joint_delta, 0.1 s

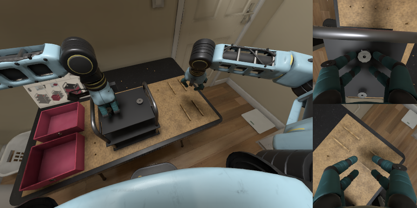R joints 102 61 -98 123 71 -94 -170, 471 -271 207, 33 -27 -91, -64 -77 0, 30, tips 18 -23 131, 19 23 131, -19 23 131, -19 -23 131. L joints 112 43 -100 120 106 -86 -92, 381 115 227, 0 0 -100, 98 22 0, 34, tips 19 25 131, 19 -26 131, -19 -18 129, -19 17 129. Torso joints 633. Base. Camera 124 -15 583, 56 -11 -82, -19 -98 0

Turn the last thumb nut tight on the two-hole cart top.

R500500500500500500500501t500500500i500500500m500500500r500500500 L524500470481511513842499t500500501i500502500m500494501r500507502 B500500500
